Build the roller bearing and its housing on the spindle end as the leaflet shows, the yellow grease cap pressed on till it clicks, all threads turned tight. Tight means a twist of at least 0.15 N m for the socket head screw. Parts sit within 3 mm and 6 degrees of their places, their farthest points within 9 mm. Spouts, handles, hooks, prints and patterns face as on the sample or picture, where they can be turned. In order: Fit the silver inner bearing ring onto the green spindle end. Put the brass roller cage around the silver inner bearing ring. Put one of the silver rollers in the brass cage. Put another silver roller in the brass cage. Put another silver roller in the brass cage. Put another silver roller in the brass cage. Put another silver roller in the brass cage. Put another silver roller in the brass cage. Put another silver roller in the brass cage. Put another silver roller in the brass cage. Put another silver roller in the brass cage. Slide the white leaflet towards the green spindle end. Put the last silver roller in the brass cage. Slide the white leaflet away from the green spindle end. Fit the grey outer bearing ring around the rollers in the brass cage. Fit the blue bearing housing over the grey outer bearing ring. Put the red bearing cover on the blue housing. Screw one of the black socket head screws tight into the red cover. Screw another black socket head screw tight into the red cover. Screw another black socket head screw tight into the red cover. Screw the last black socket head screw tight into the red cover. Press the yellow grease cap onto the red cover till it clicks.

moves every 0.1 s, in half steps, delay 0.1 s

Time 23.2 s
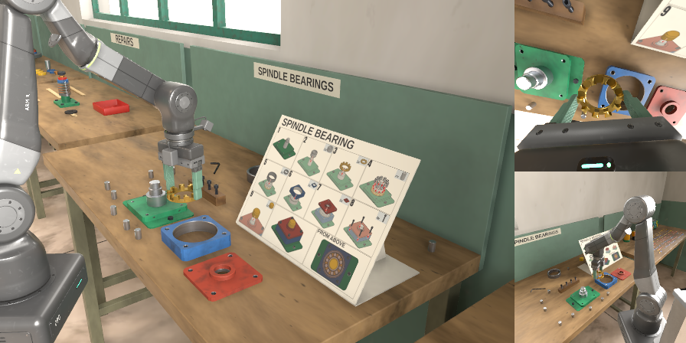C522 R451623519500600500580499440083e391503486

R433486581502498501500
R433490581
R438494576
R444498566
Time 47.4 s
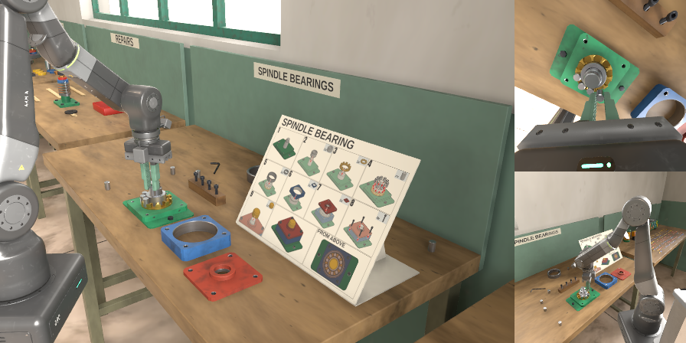C522 R429629537500600500595500468014e383503493

R499522498
R499522498
R499520498500500500510
R499512498
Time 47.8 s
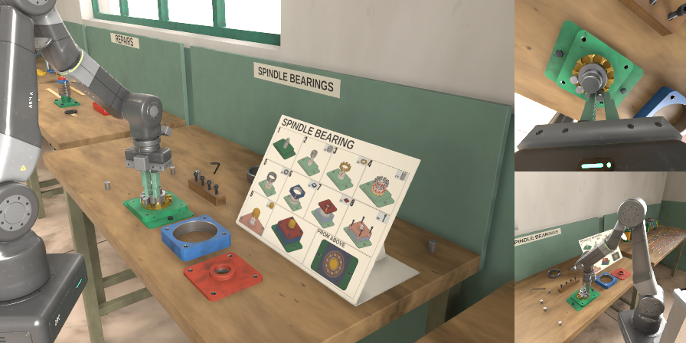C522 R429634537500600500595500468014e385504496

hold
hold
hold
hold
R499478498500500500506
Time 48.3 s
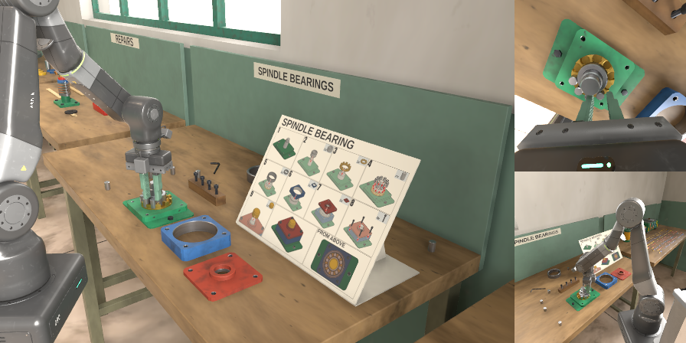C522 R429635537500600500595500468024e386504498

R496454501
R485432513500498500500
R472426527500496500500
R454452544500492500500
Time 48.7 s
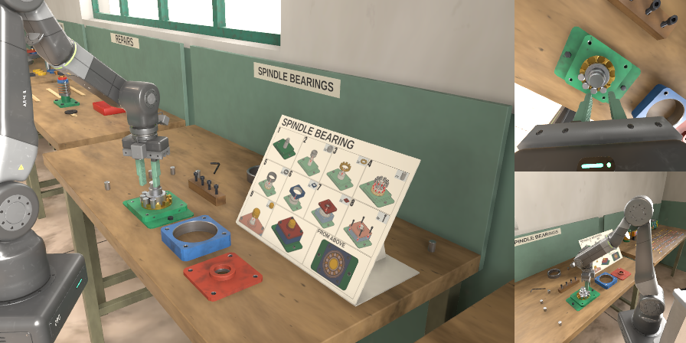C522 R427626539500600500595500469030e382502492

R441486556500486500500
R432508567500484500500
R427518573500484500500
R426524575501484502500
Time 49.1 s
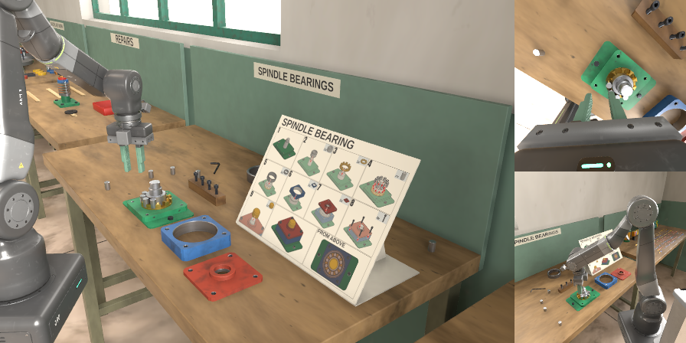C522 R413621553501600500598499479030e376502492

R425526573502484501500
R427528573502484501500
R429530572502484501500
R434532567501486502500
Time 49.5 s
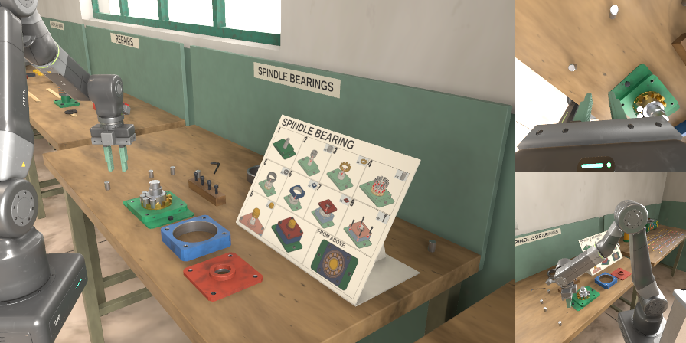C522 R398627567501600500599499489030e372505504

R439532557500488500500
R458528541
R475522524502498501500
R490512509
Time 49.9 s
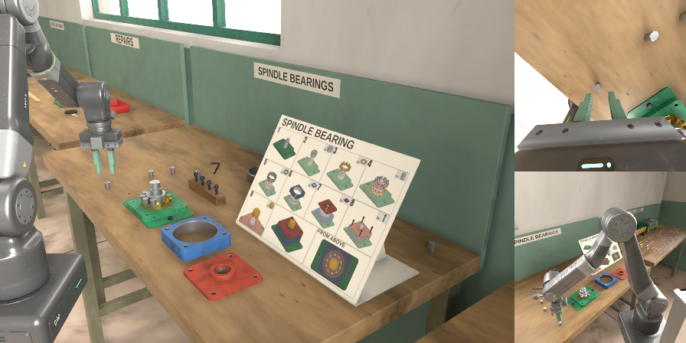C522 R385634581501600500600499498030e368510516

hold
hold
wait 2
R502498499
R504498499
